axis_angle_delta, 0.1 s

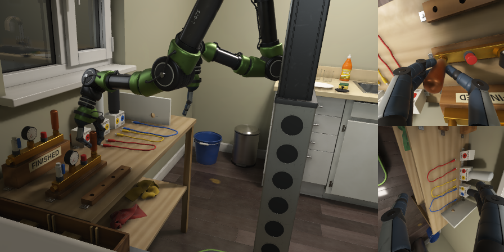R 351 -107 1048, 61 0 -80, 80 0 61, 126, tips 0 -75 146, 12 74 147, -12 74 147. L 574 132 907, -6 -17 -98, 30 94 -18, 16, tips 0 16 143, 12 -17 145, -12 -18 146. Base. Camera -87 1045 1377, 28 -90 -34, -95 -32 5

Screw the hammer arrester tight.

right position: 0.0 0.0 0.0; index: 0.0 0.0 0.0; middle: 0.0 0.0 0.0
left position: 0.3 -0.1 0.1; rotation: 0.00 -0.01 -1.00 36.5; gripper: 0.1; thumb: 0.0 -2.8 -1.6; index: 0.0 2.3 -1.1; middle: 0.0 2.7 -1.3
base: 0.0 0.0 0.0
